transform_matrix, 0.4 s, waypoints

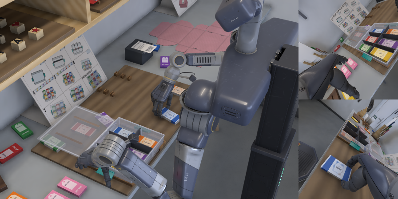R 384 -138 32, 1 -1 -100, 16 99 0, 46, tips 15 15 124, 23 75 125, 6 75 126, -10 41 62, -21 40 56. L 342 401 173, 0 0 -100, -94 34 0, 96, tips 15 12 123, 21 -106 124, 4 -106 125, -13 -107 122, -28 -104 102. Base. Camera -250 1098 1188, 39 -68 -62, -87 -50 0
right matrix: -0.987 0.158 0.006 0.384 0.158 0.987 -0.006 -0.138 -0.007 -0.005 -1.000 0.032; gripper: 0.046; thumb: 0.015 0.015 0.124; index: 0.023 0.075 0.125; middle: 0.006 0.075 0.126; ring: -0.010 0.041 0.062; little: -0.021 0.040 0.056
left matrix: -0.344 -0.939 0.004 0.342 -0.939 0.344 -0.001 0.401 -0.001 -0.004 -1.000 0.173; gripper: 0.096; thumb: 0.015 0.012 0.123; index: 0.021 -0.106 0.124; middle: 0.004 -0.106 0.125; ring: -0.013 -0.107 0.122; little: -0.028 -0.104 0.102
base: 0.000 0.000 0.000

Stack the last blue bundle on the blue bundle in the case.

right matrix: -0.989 0.102 0.109 0.417 0.102 0.995 -0.009 -0.073 -0.109 0.002 -0.994 0.073; gripper: 0.030; thumb: 0.016 0.027 0.123; index: 0.023 0.069 0.125; middle: 0.006 0.069 0.124; ring: -0.010 0.042 0.057; little: -0.021 0.041 0.053
left matrix: -0.344 -0.939 0.004 0.342 -0.939 0.344 -0.001 0.401 0.000 -0.004 -1.000 0.173
